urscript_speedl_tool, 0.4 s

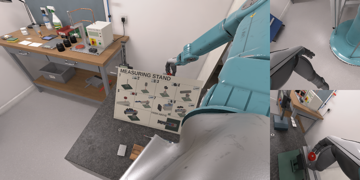R 224 472 619, 1 100 0, -25 1 97, 39, tips 15 19 124, 21 74 125, 4 74 125. L -198 896 -341, 35 88 -32, 66 -47 -59, 96, tips 15 12 123, 21 -106 124, 4 -106 125. Base. Head -48 45. Camera 1478, 0 71 71, 100 0 0

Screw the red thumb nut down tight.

speedl(in_tool([0.005, 0.004, -0.001, -0.03, 0.01, -1.56]), a=5) # right
rq_move(150) # right
set_thumb([0.000, 0.000, 0.000]) # right
set_index([0.000, 0.000, 0.000]) # right
set_middle([0.000, 0.000, 0.000]) # right
speedl(in_tool([0.000, 0.000, 0.000, 0.00, 0.00, 0.00]), a=5) # left
rq_move(0) # left
set_thumb([0.000, 0.000, 0.000]) # left
set_index([0.000, 0.000, 0.000]) # left
set_middle([0.000, 0.000, 0.000]) # left
set_base([0.000, 0.000, 0.000])
set_head([0.00, 0.00])
